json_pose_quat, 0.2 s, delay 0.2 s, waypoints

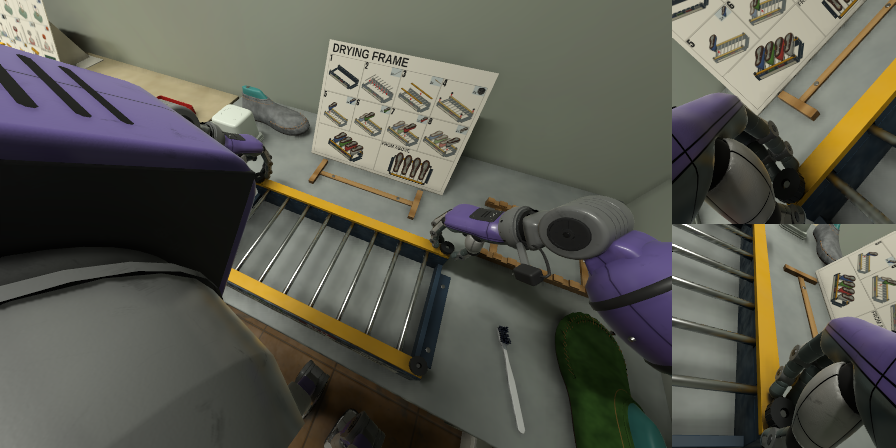R 448 18 90, 0 -1 -100, 19 98 -1, 26, tips 15 25 124, 24 66 126, 6 67 125, -10 42 56. L 325 475 89, 0 0 -100, -100 7 0, 28, tips 13 -25 124, 25 -68 126, 6 -68 126, -10 -42 57. Base. Head 40 57. Camera 122 45 541, 41 35 -84, 65 -76 0
{"right": {"position": [0.448, 0.018, 0.090], "rotation": [0.002, 0.098, 0.995, -0.004], "gripper": 0.026, "thumb": [0.015, 0.025, 0.124], "index": [0.024, 0.066, 0.126], "middle": [0.006, 0.067, 0.125], "ring": [-0.010, 0.042, 0.056]}, "left": {"position": [0.325, 0.475, 0.089], "rotation": [0.001, 0.681, -0.732, -0.001], "gripper": 0.028, "thumb": [0.013, -0.025, 0.124], "index": [0.025, -0.068, 0.126], "middle": [0.006, -0.068, 0.126], "ring": [-0.010, -0.042, 0.057]}, "base": [0.000, 0.000, 0.000], "head": [0.701, 1.001]}

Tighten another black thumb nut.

{"right": {"position": [0.449, 0.018, 0.091], "rotation": [0.001, -0.305, 0.952, -0.001], "gripper": 0.027, "index": [0.024, 0.067, 0.125], "middle": [0.006, 0.068, 0.125], "ring": [-0.010, 0.039, 0.063]}, "left": {"position": [0.326, 0.475, 0.089], "rotation": [0.003, 0.912, -0.409, 0.000], "gripper": 0.027, "thumb": [0.014, -0.026, 0.124], "middle": [0.006, -0.067, 0.126], "ring": [-0.010, -0.041, 0.062]}, "head": [0.696, 1.000]}
